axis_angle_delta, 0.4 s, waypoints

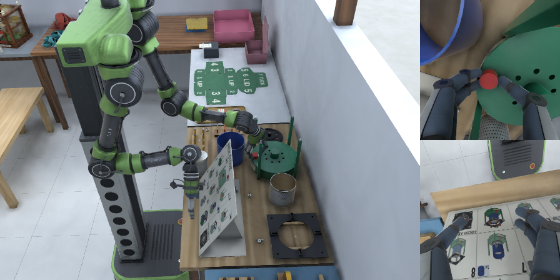R 270 -290 139, 0 0 -100, 9 100 0, 87, tips 0 -53 146, 12 52 147, -12 52 147. L 571 60 83, 0 0 -100, 96 27 0, 27, tips 0 22 145, 12 -22 147, -12 -21 146. Base. Camera 356 -1270 1327, 0 76 -65, 100 -3 -4

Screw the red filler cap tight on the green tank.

right position: 0.0 0.0 0.0; rotation: -0.60 -0.80 0.04 0.1; gripper: 8.8; thumb: 0.0 0.0 0.0; index: 0.0 0.1 0.0; middle: 0.0 0.1 0.0
left position: -0.1 0.0 0.0; rotation: 0.00 0.00 1.00 34.9; gripper: 3.9; thumb: 0.0 0.4 0.0; index: 0.0 -0.2 0.0; middle: 0.0 -0.3 0.0
base: 0.0 0.0 0.0
